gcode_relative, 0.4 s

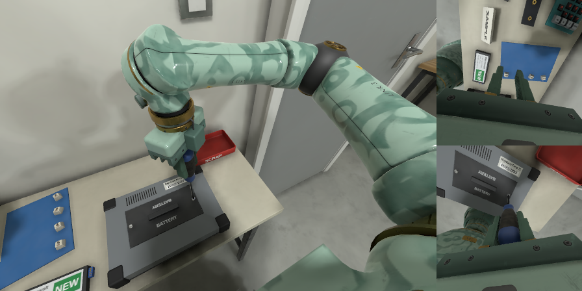R 398 -79 199, -4 -3 -100, 61 -79 0, 29. L 443 360 169, 1 -1 -100, 100 0 1, 24. Base. Camera 166 -35 504, 61 -31 -73, -45 -89 0

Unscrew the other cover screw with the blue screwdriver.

T1 G91 G1 X0.1 Y0.0 Z8.2 A-0.4 B-0.2 C-0.7 S0.5
